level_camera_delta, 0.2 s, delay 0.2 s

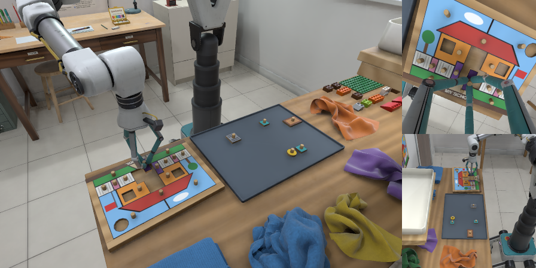R -169 501 480, 0 100 0, -90 0 -43, 6, tips 0 -8 198, 9 5 199, -9 6 199. Base. Camera 1288, -1 64 77, 100 1 0

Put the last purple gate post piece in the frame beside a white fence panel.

R475522485499499500497t500512495i482490492m518490492 B500500500
